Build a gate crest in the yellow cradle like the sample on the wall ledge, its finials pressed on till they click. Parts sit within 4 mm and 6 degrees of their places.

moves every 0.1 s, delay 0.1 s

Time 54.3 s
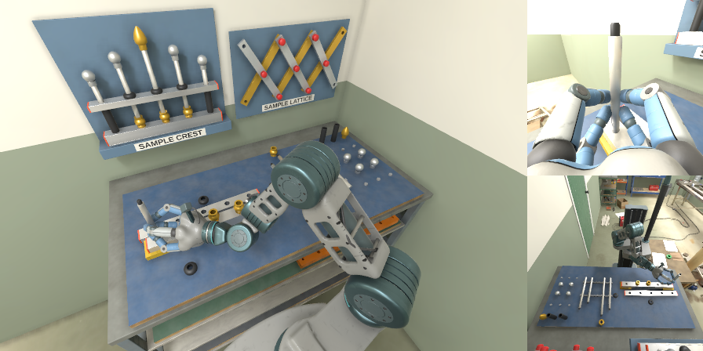C543 R426639347403512519522570567021t500481656i520500656m500521657r481500657e521572327 E475543

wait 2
Rt500515492i474501485m501473484r526501484
R500501500t500505498i491500496m500490496r509500496
Rt500499500i501500500m500501500r499500500
R500500500t500497500i503500500m500503500r497500500
R500499500t500495500i505500500m500505500r495500500
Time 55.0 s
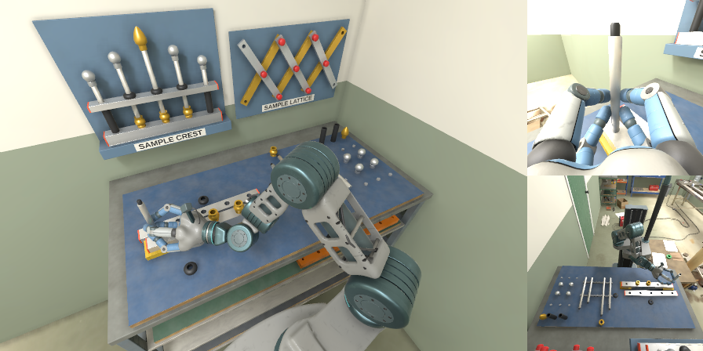C543 R426639347403512519522570567025t500479657i522500657m500522657r479500657e521572328 E475543

R501499500t500492500i507500500m500507500r492500500
R506499499t500492501i508500500m500508500r491500500
R511498498t500495500i504500500m500504500r494500500
R517492497500499500500t500499500r498500500
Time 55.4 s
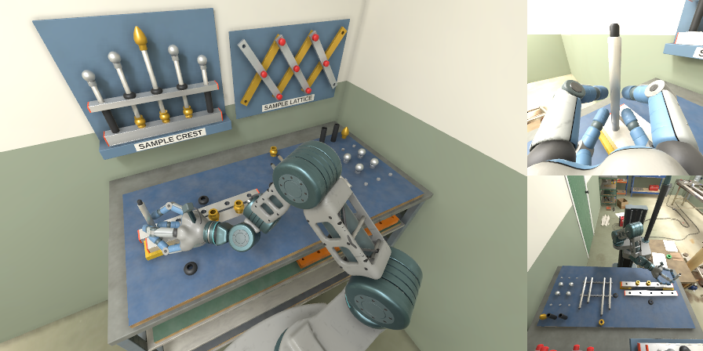C543 R428639346403512519522570567040t500471657i529500657m500529657r471500657e522572327 E475543

R519485496t500501500
R513472497500497500500
R505461499500495500500
R500454501500495500500
